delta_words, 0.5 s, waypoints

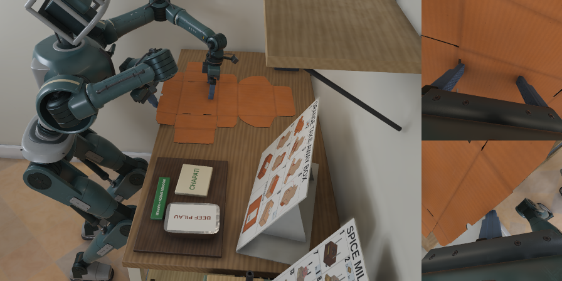R -211 963 1398, 36 91 23, -49 39 -78, 0. L 7 952 1500, -11 99 0, 3 0 -100, 110. Base. Camera 968, 1 63 77, 100 -1 0

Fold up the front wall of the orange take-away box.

R right 48 up 62 near 4 tipnear 9 ccw 22 tipright 7 open 1 L left 4 down 10 tipleft 1 open 1 B500500500
